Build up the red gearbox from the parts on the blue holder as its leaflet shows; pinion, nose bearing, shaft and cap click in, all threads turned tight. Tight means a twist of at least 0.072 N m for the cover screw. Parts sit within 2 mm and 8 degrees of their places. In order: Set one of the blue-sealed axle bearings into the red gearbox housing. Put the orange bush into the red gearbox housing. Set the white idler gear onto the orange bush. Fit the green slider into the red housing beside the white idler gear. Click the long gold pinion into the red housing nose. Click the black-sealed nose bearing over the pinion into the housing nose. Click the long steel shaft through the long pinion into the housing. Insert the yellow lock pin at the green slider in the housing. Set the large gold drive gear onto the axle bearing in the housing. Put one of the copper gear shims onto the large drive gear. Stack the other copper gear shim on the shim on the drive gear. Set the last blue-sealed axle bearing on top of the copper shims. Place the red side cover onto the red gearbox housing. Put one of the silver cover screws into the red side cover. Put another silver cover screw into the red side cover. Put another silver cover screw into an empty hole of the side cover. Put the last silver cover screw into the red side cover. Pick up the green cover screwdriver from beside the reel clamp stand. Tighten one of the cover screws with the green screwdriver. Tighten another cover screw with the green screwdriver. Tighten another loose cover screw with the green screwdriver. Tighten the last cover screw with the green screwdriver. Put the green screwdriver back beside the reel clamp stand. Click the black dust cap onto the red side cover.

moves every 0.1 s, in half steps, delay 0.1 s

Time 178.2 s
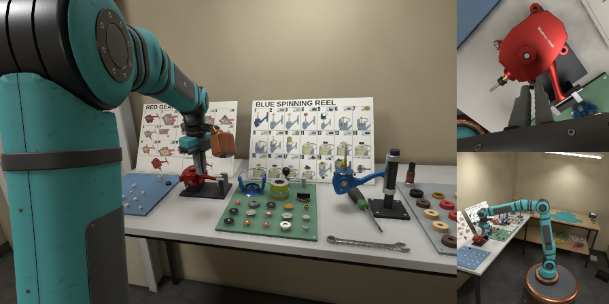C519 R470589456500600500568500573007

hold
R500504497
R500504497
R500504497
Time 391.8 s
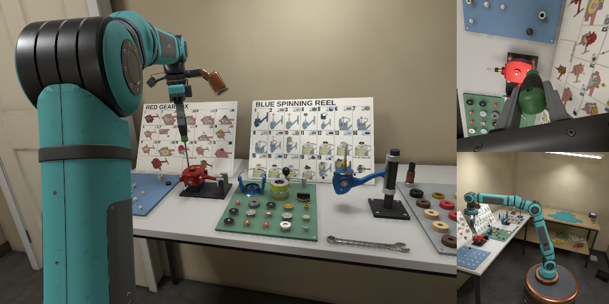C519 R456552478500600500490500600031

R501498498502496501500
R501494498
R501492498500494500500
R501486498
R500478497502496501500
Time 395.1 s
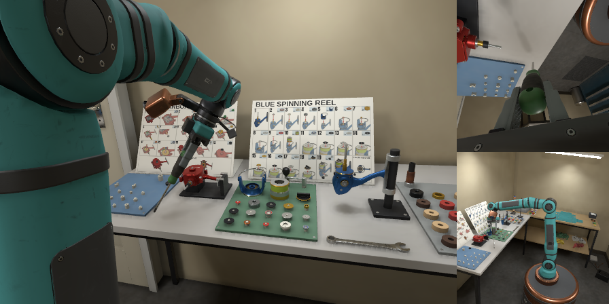C519 R460570429445581481534501406031

R516552502503482492500
R530554513510492480500
R543560523519498466500
R555578530526498454500
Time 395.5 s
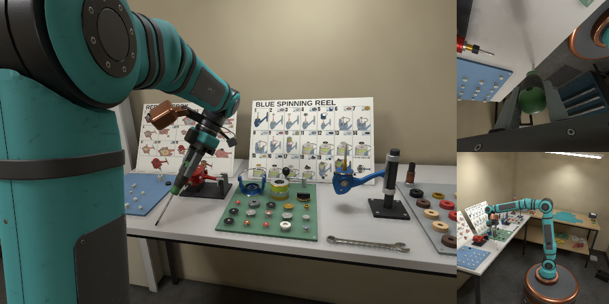C519 R462578428449581472549501413031

R554590532529500447500
R551592529532500446500
R542584525528500451500
R534572519525500458500
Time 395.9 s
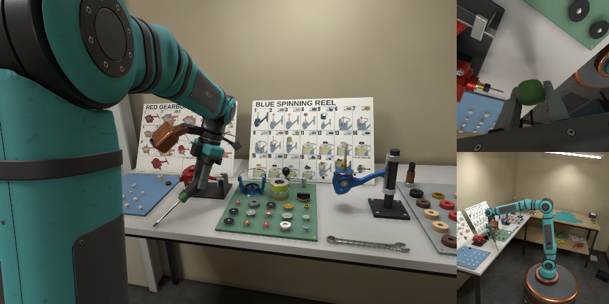C519 R471591433470594483550500413032

R525562514521500466500
R520554510519500469500
R515550507517500472500
R511542506515500474500
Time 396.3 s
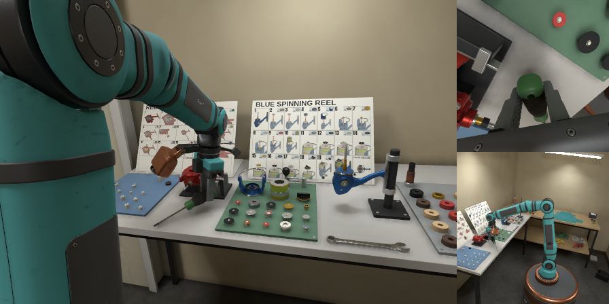C519 R475602436488599494550500413032

R506530502
hold
hold
hold
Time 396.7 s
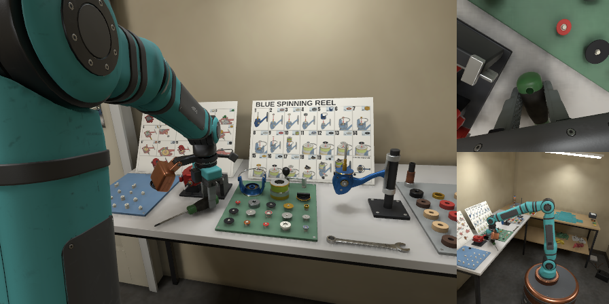C519 R476607437498600499549500413031

hold
R501500498502498497511
hold
hold
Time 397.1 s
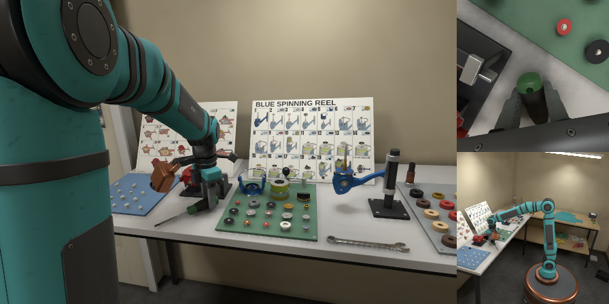C519 R476608437499600500550500413041

hold
hold
hold
R501478498
R501456498
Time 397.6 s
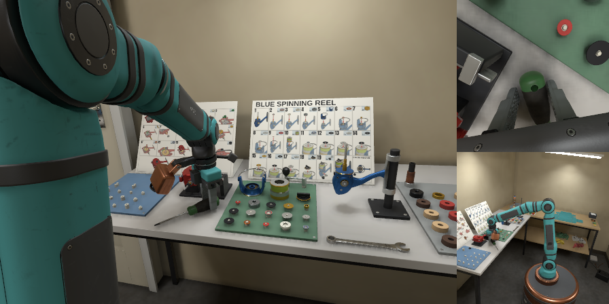C519 R476608437500600500550500414042

R501436498
R497428498502500497500
R480438487508500486500
R460452474515500474500
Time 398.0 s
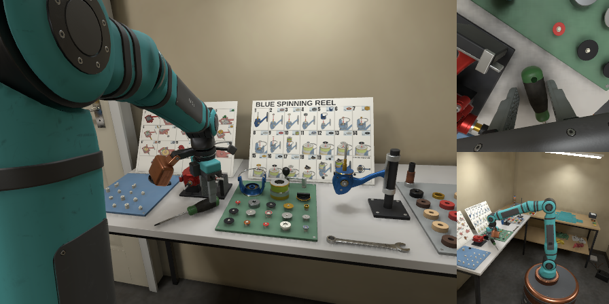C519 R476600437500600501550500414042

R433474456519500466500
R412488444520500468482
R398502436518500471500
R395510433517500472500
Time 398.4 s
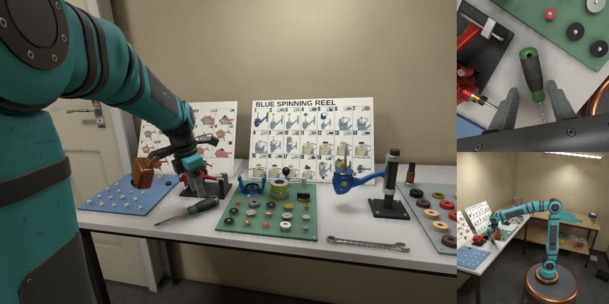C519 R468595431516598509550500413036

R401518435518498471500
R413522442519498469500
R438526459518498474500
R463528476513500480500
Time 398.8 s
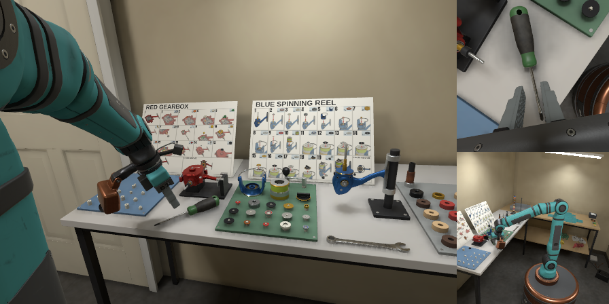C519 R452597422532593518550500414024

R484522488509500489500
hold
hold
hold
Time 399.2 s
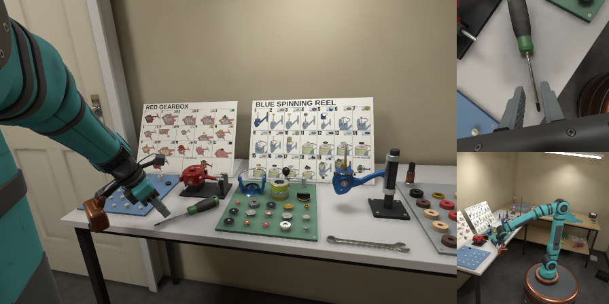C519 R447601419540588524550500414024

hold
R501510498
R500524500
R500534500
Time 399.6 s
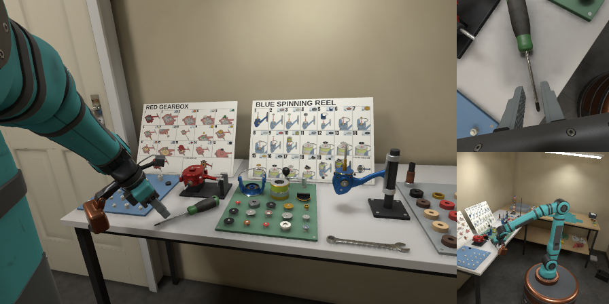C519 R447602419540588524550500414024

R500536500
R501526498
R501516498
hold
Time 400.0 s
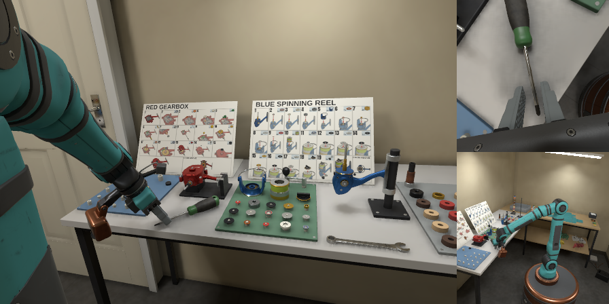C519 R447608419540588524550500414024

hold
hold
R500498497500500500476
hold
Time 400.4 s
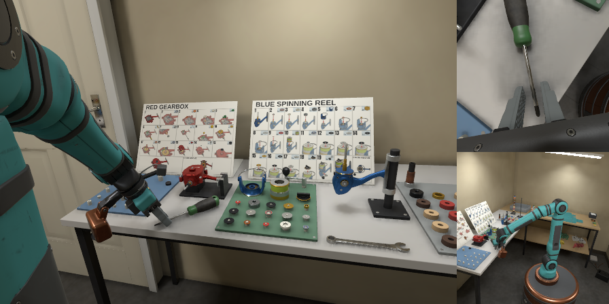C519 R447608419540588524550500414024

hold
R501498498
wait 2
R501474498
R501450498500502500500
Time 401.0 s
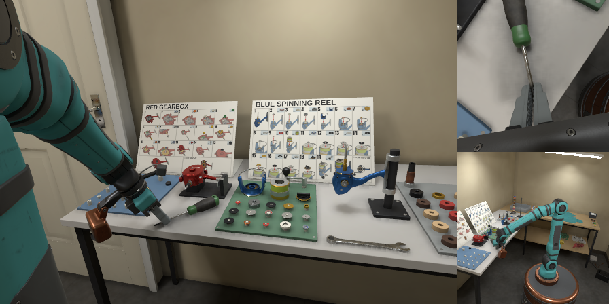C519 R447608419540588524550500414005

R503416500500512500500
R506396505501526498500
R511386519501552498500
R515386529501576498500
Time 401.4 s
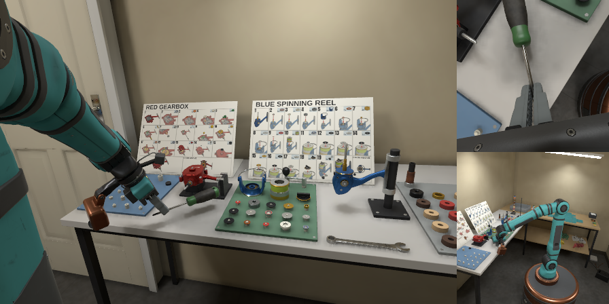C519 R447598419541589521546500411005

R525390540500594500500
R536392541498602499500
R555394540498604499500
R569396538500604497500
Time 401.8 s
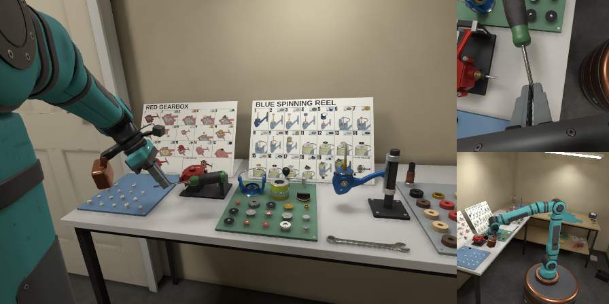C519 R451581425546589501502500400005

R587402535500604497500
R599410532500604497500
R616418524498604499500
R626424517498604499500
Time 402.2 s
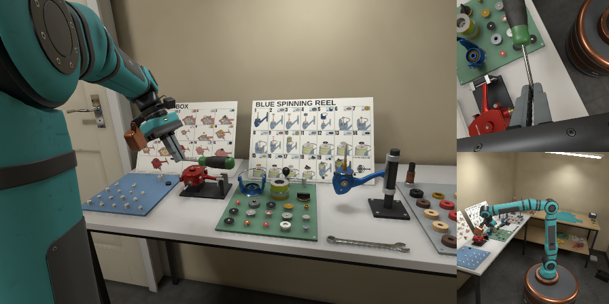C519 R463565431539589476447500415005

R641432508498604499500
R650438500498604499500
R659448487498604499500
R665454477498604499500
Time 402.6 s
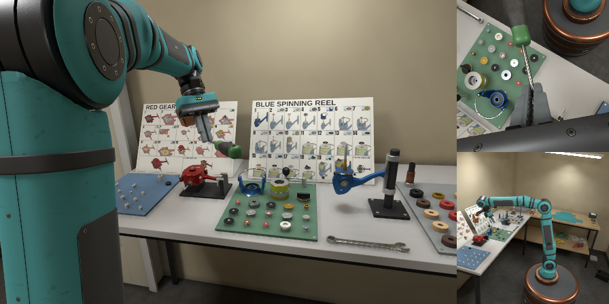C519 R483554433519589458409500459005

R671462463498604499500
R674470453498602499500
R675478441498602499500
R674486433498602499500
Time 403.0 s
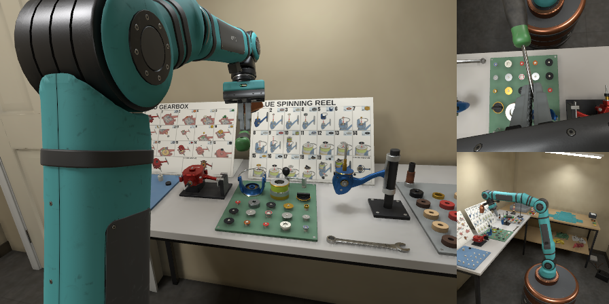C519 R510548429492588454401500516005

R671492423498604499500
R666498414498604499500
R657508406500604500500
R646516401500602500500
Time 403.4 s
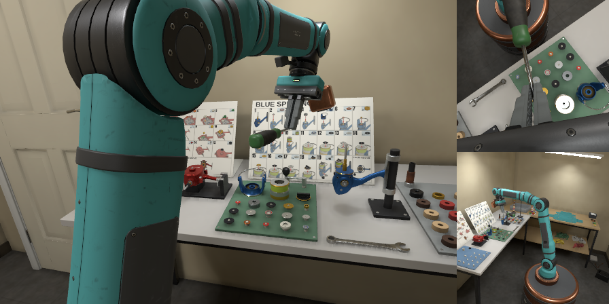C519 R537547417468588465426500568005

R631524397498602499500
R618528394498602499500
R601536393498604499500
R588544394498604499500
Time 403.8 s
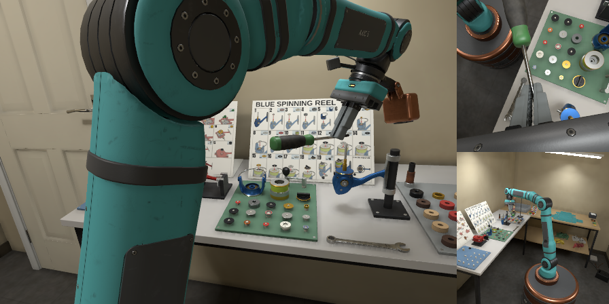C519 R560551401454588488475500597005

R573552397498604499500
R561560403500602500500
R546566409501602498500
R534574415501604498500
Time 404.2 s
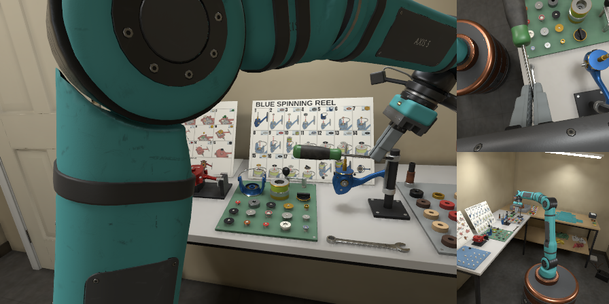C519 R573559385455588515532500595005

R519582424498604499500
R507588432498604499500
R497594445498604499500
R489598456498602499500
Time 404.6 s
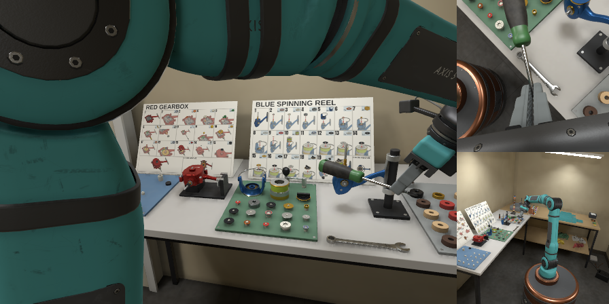C519 R577572372471588537579500562005

R482600468500598500500
R478598480500588500500
R481588488501562498500
R491572493
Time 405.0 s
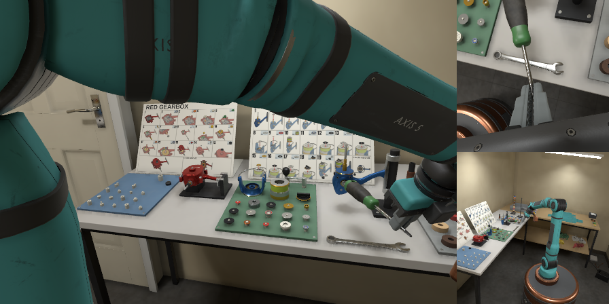C519 R576588367494588547599501511005

R496548495498514499500
hold
R498508499
hold
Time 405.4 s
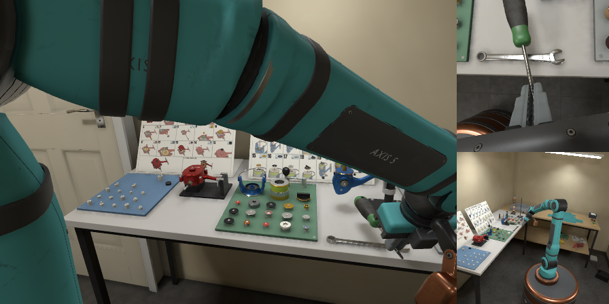C519 R575598366502588547600500496005

hold
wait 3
R496496499
hold
hold
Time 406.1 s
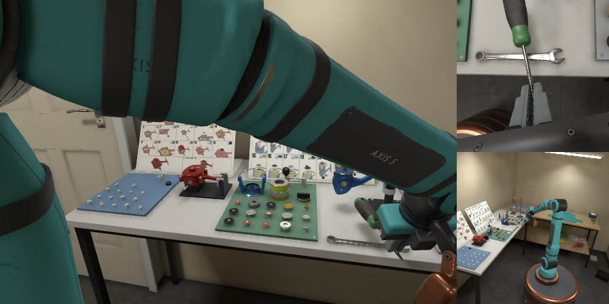C519 R575598366502589546600500496005

R496496499
hold
hold
R501520506
R504542518
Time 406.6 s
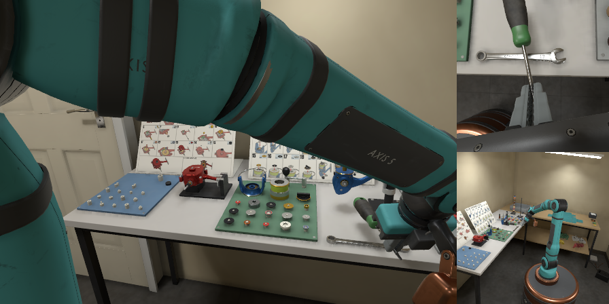C519 R574598366502589546600500496005

R512548547
R518536575
R523518591503500500500
R523508597
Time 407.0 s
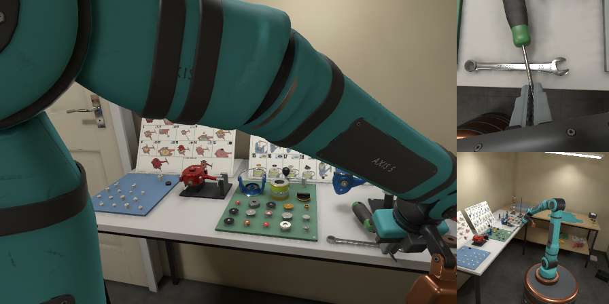C519 R577605374502589546600500496005

R523500597
R525498595
R523496594
R522498588
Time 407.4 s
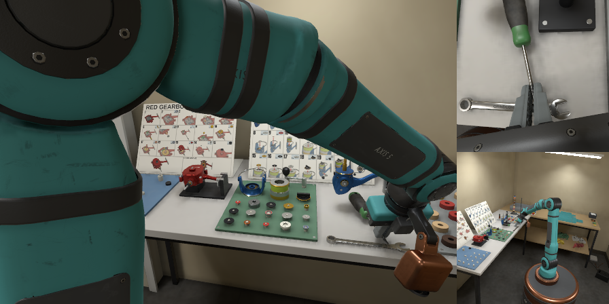C519 R581606389501588547600500496005

R517506566
R510514543500500500519
R504514521
hold
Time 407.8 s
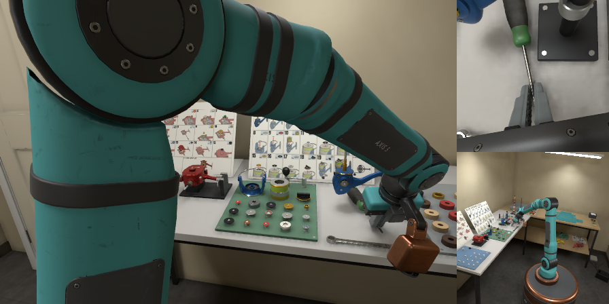C519 R584608400501589547600501496017

hold
hold
hold
R498474499
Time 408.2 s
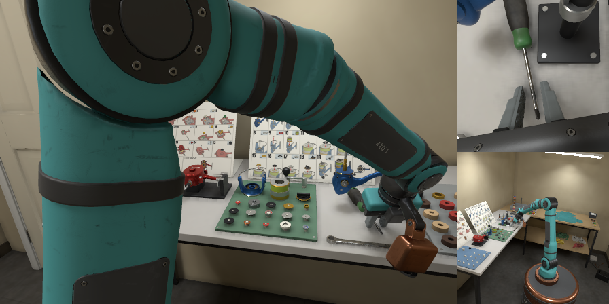C519 R584608400501588547600501496024

R498450499
R497418498498498499500
R496396499496496499500
R489376501493494499500
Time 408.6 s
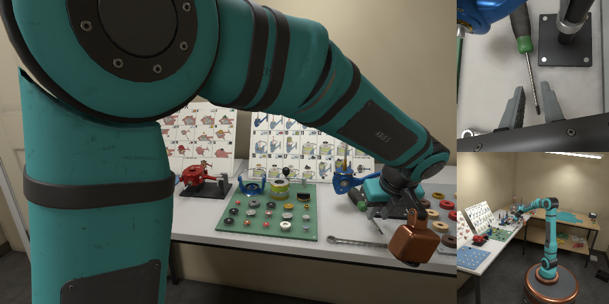C519 R584601400501589546600500497024

R481364505490492500500
R465362513490492500500
R447368522490490500505
R426384533488490499500
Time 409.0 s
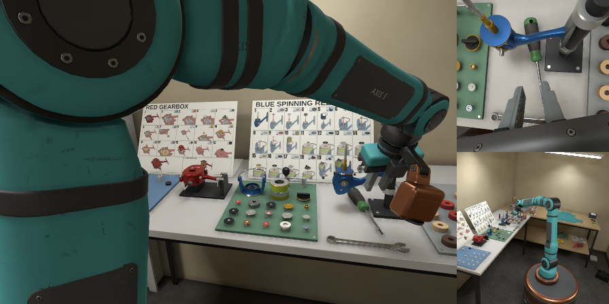C519 R581580402500591542600500501024

R407402544488488499500
R391428552488490499500
R379450558490490500500
R372474563490490500500
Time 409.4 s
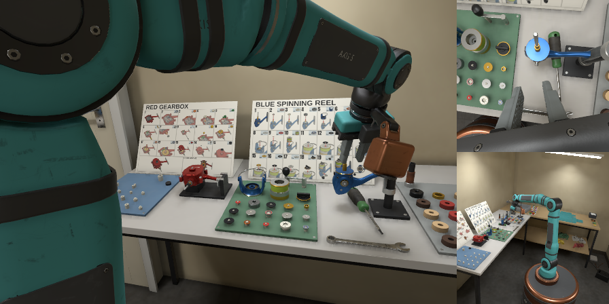C519 R567565409498594535600500506029

R368488565492490501500
R368500565492492501500
R368506565493492499500
R368510565493492499500
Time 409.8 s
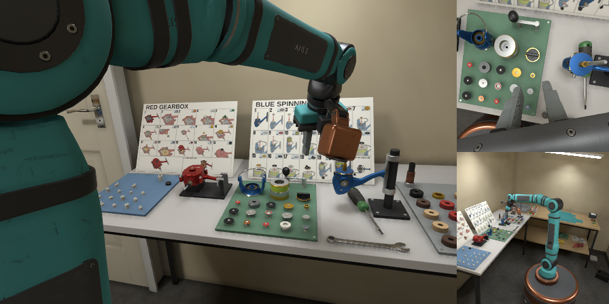C519 R546564420497595530599500511029

R366512565493492499500
R366512565493492499500
R367512566493492499500
R368510565493492499500
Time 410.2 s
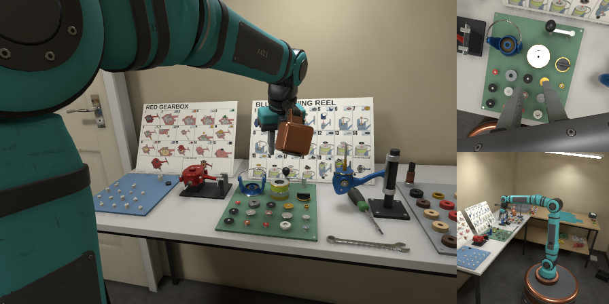C519 R526566430496597526599500515029

R368512565491490498500
R368512565491490498500
R368512565493492499500
R368510565493492499500
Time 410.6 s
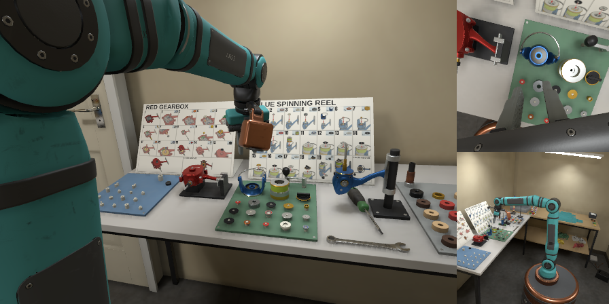C519 R505568441497598520598499520029

R368510565493492499500
R370512566493492499500
R370512566493492499500
R370510566493492499500
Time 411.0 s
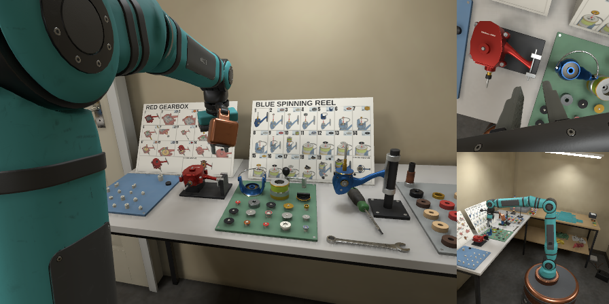C519 R484570452497599516597499524029

R370512566493492499500
R371516564493492499500
R372522563493492499500
R374530561491492498500
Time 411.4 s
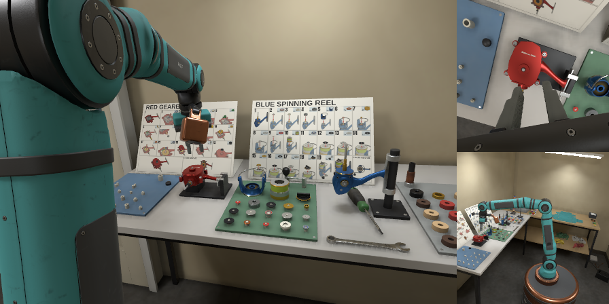C519 R464573463497599511596499528029

R376542561491492498500
R386562555491490498500
R398580550491490498500
R419598539490490497500
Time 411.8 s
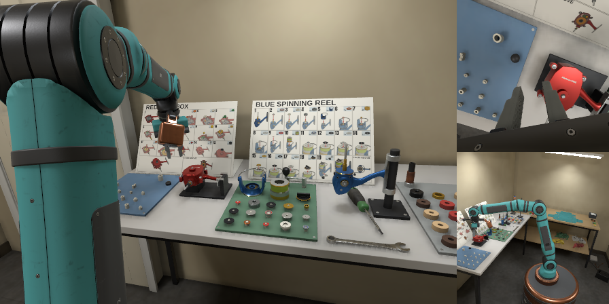C519 R445580473498600506595500532029

R441608527490490497500
R465600516
R482580506496494499500
R493548499
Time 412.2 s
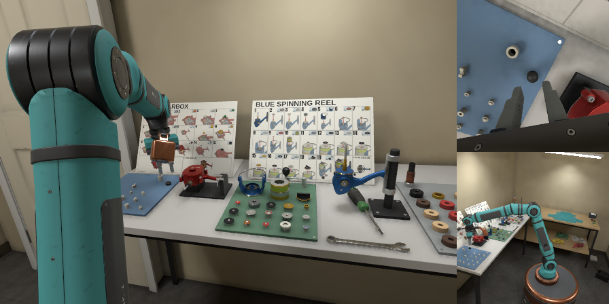C519 R435597478500600501593500537029

R497524498
hold
R501500498
hold
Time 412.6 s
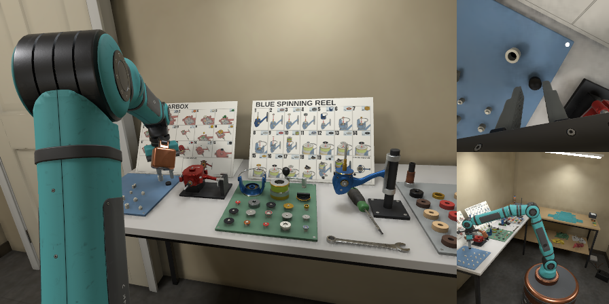C519 R435602478500600500593500538029

hold
hold
hold
R502496497
R504496498
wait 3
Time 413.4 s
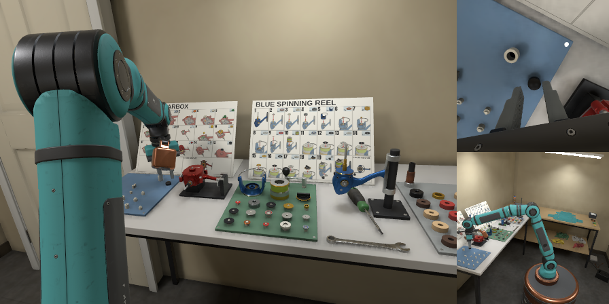C519 R435602478500600500593500538029

R504506498
R504516498
R504524498
R503526500
R501520498
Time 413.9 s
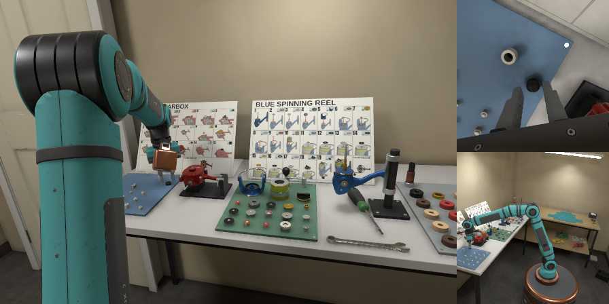C519 R436604478500600500593500538029

hold
hold
hold
R501498498500500500471
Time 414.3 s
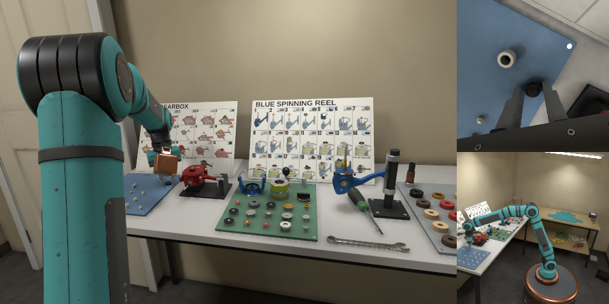C519 R436607478500600500593500538029

hold
hold
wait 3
R501478498
R502458497
